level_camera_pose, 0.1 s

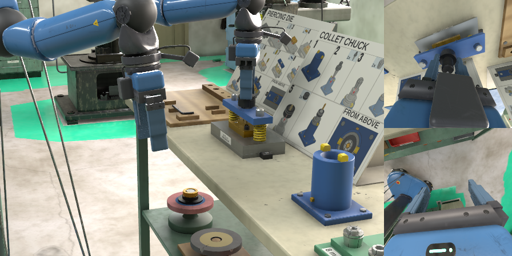R -72 349 1098, 11 99 -6, 30 -9 -95, 94. L 135 368 1523, 0 100 0, 19 0 98, 41. Base. Camera 489, 0 29 96, 100 0 0
R482587525511599494530491405094 L534592631500600500519500598041 B500500500

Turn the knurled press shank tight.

R482587524 L534592631500600500522500597051
